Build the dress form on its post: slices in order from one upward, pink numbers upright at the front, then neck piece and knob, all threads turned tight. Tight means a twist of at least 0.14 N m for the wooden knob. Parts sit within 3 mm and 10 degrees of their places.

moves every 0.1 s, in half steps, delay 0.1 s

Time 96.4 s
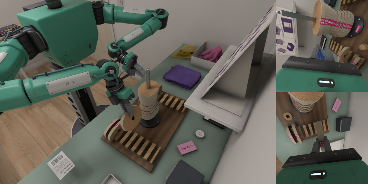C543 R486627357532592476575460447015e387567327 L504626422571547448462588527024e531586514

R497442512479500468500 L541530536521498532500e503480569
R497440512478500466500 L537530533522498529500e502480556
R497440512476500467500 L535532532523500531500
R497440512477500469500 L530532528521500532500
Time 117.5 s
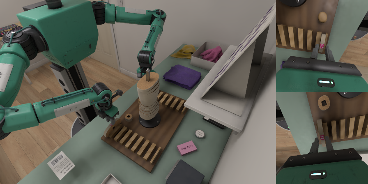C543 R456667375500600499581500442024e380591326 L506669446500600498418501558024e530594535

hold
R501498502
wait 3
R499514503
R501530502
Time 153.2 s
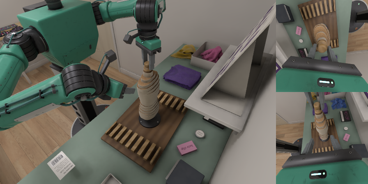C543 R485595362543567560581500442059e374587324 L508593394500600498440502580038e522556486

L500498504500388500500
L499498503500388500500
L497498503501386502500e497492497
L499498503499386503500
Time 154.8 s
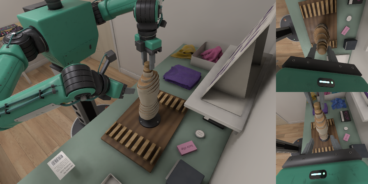C543 R485595362543567560581500442059e373587324 L508594394500600498562498422038e520545488

hold
L499498503500500500480
hold
hold
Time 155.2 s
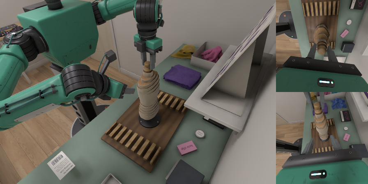C543 R485595362543568560581500442059e374587324 L508593394500600498567498426038e519544488

hold
L500500504498508501500
L500500504498532501500
L498500505500558500500
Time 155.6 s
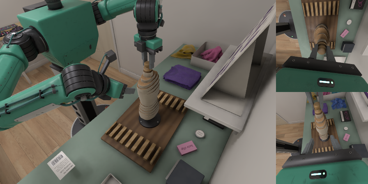C543 R485595362543567560581500442059e374587324 L508593394500600498565498424028e519544488

L498500505499586498500
L498500505499606498500e504520494
L497500508499612498500
L497500508499614498500
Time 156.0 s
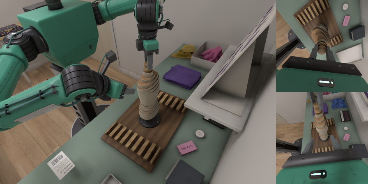C543 R486595361543567560581500442059e373587324 L508593393499600498514498401028e520548487

L498500510499616498500e503516497
L496500511500616500500
L497500512500614500500
L498500514500614500500e504522494
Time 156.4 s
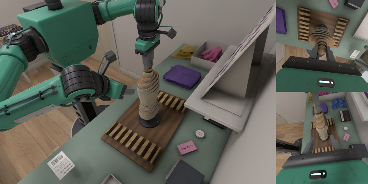C543 R485595361543567560581500442059e373587324 L508593393500600498437498423028e521550486

L500500513500614500500e503516497
L500500515502614499500e502516495
L501500517502616499500e501516493
L503500516502616499500e501518493
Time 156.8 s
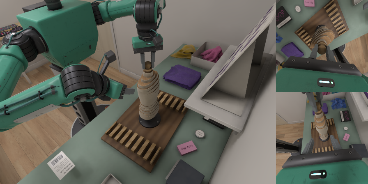C543 R485595361543567560581500442059e373587324 L507593392499600497400500505028e522554486

L505500515501614497500e500512496
L508500516500614496500
L508500516500614496500
L509500516502612495500
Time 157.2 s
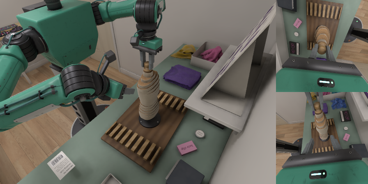C543 R485595361543567560581500442059e374587324 L506593392498600496429501570028e522556486

L510500513500614496500e498508492
L510500513500614496500e499504498
L511500510498614496500e500506500
L511500510498612496500e500510496
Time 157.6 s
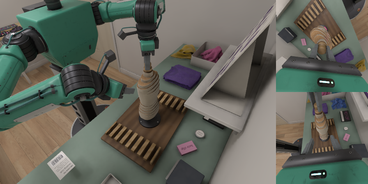C543 R485595362543567560581500442059e374587324 L506593393498600498504502600028e522558485

L510500508498612496500e500512496
L510500507497608497500e501510497
L510500507497592497500e501508497
L509500505497572499500e501504502
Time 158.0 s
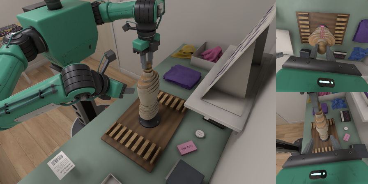C543 R485595362543567560581500442059e374587324 L507594394499600498575502566028e522560485

L509500505499540498500e500504500
hold
hold
L502498504500500500500
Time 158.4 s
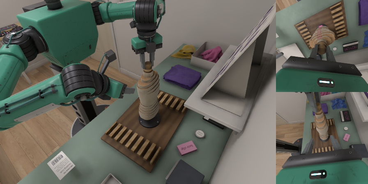C543 R485595362543567560581500442059e374587324 L507594394499600498593501537028e522561485

hold
hold
hold
hold
L499498503
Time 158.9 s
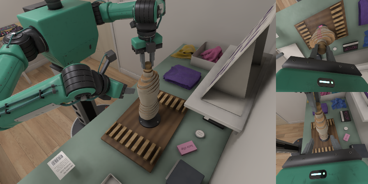C543 R485595362543568560581500442059e374587324 L507594394499600498593501537028e522561484

hold
hold
hold
L499498503500500500510
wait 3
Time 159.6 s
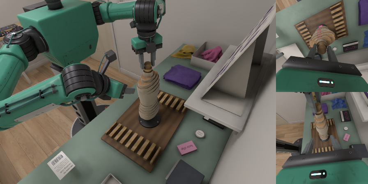C543 R485595362543567560581500442059e374587324 L507594394499600499593501537038e522561484

L500498504497492499500
L504500505497466499500
L506500504500438500500
L504500505501412502500e498496496
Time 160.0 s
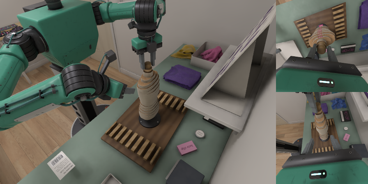C543 R485595362543568560581500442059e373587324 L508594394500600498582502558038e522561485

L502498504501394502500
L500498504500386500500
L500498504500388500500e498488501
L500498504500386500500
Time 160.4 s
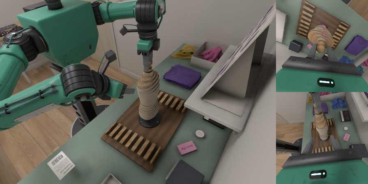C543 R485595362543567560581500442059e373587324 L508594394500600497526503596038e522560485

L499498503501386502500
L499498503501388502500
L499498503501386502500e497490499
L499498503501386502500
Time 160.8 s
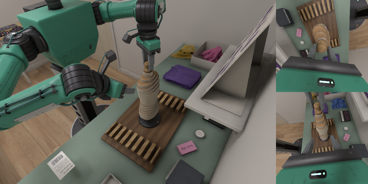C543 R485595362543567560581500442059e374587324 L508594394500600498447502584038e522558485

L500498504500386500500
L500498504500388500500e497492499
L500498504501388502500
L499498503501388502500e497490497
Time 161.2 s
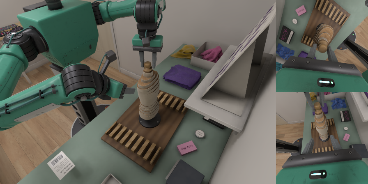C543 R485595362543568560581500442059e373587324 L508594394500600498401500517038e522555486

L499498503501388502500
L499498503500388500500e497490497
L500500504500386500500
L500498504498388501500e497484503
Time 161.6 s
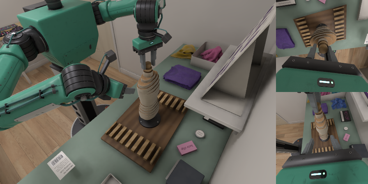C543 R485595362543568560581500442059e373587324 L508594394500600498420499439038e521553486

L500498504499386503500
L500498504501388502500
L499500503501386502500e495486498
L499498503500388500500
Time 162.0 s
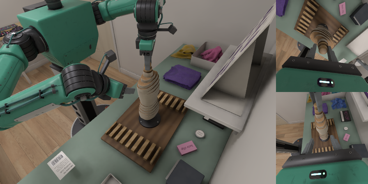C543 R485595362543568560581500442059e373587324 L508594394500600498491498400038e521550487

L499498503500394500500
L499498503500410500500
L500498504500430500500e495488498
L500498504498464501500
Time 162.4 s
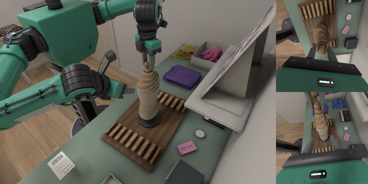C543 R485595362543567560581500442059e374587324 L508594394500600498559498419038e520547487

hold
hold
L499498503500500500480
hold
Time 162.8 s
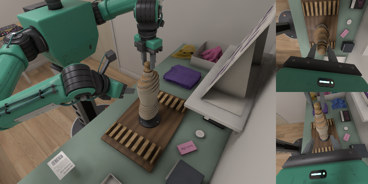C543 R485595362543568560581500442059e374587324 L508594394500600497567498425038e520545488

hold
hold
L497500503500508500500
L497500503500534500500
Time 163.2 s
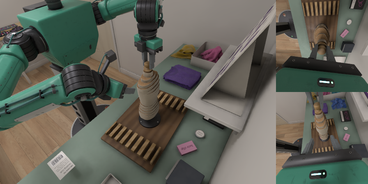C543 R485595362543568560581500442059e374587324 L508594394500600498566498425028e520545488

L497500503500562500500
L498500505499590498500
L496500506499606498500e505520496
L496500506499612498500
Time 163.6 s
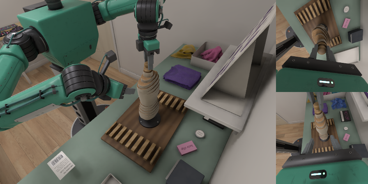C543 R486595361543567560581500442059e373587324 L508594393500600498523498403028e520548487

L495500509499616498500e503516497
L495500509500616500500e502516495
L496500511500616500500e503518497
L497500512500614500500e504522494
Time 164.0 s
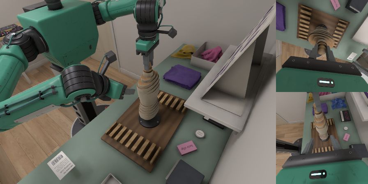C543 R485595361543567560581500442059e373587324 L508594392500600497435498424028e521551486

L498500514500614500500e504518498
L499500516502614499500
L499500518502616499500
L501500517504614498500
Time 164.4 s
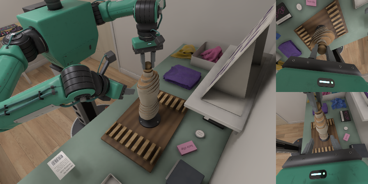C543 R485595361543567560581500442059e373587324 L507594392500600496401499486028e521553486

L503500516503614497500e499512494
L506500517503614497500e498508492
L508500516503614497500e499510494
L508500516500614496500e500510496
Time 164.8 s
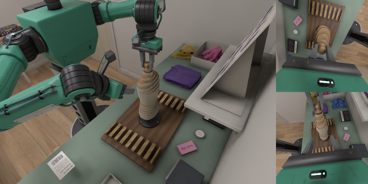C543 R485595361543567560581500442059e374587324 L506594392498600497423501563028e522556486

L509500516500614496500e500510496
L511500515500612496500e500510496
L512500512500614496500e499510494
L511500510498614496500e499510494
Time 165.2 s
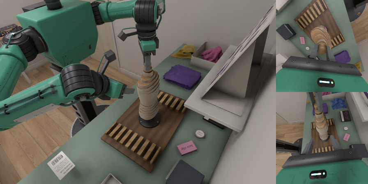C543 R485595361543567560581500442059e374587324 L506594393498600498495502600028e522558485

L511500510498614496500e500510496
L512500508498614496500e500504500
L511500506497606497500
L511500506497592497500
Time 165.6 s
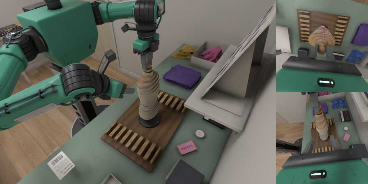C543 R485595362543567560581500442059e374587324 L506594394499600498570502571028e522560485

L509500505498568496500
L509500505499536498500
hold
L508500503499502498500
